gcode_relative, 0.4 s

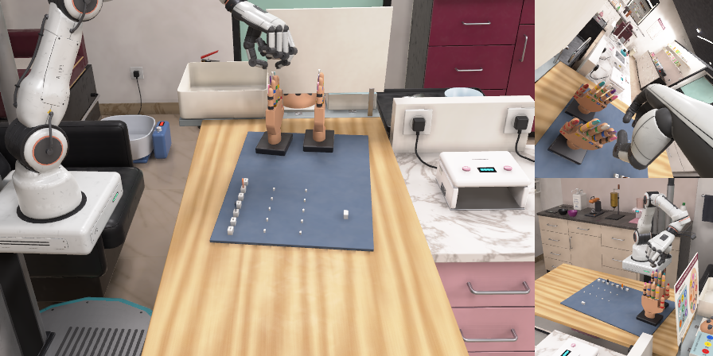R 600 357 257, 6 -23 -97, 97 -21 11, 8, tips 25 46 154, 25 88 157, 9 61 105, -14 57 94, -30 56 85. Base. Camera 724 -1218 823, -8 86 -50, 100 8 -2

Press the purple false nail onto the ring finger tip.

G91 G1 X0.2 Y-0.1 Z-6.7
